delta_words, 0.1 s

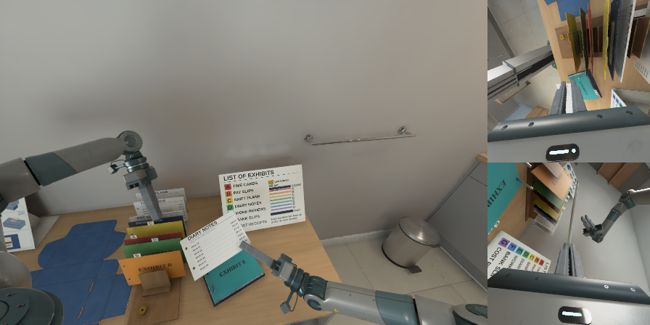R 1 626 369, -85 -13 50, -8 -92 -38, 3. L -299 541 432, 30 84 -44, -9 49 87, 12. Base. Camera 852, 0 59 81, 100 0 0

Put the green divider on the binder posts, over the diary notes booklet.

R right 32 down 42 tipnear 12 cw 1 tipright 1 close 3 L left 37 down 30 near 9 tipaway 8 cw 1 tipleft 9 B500500500
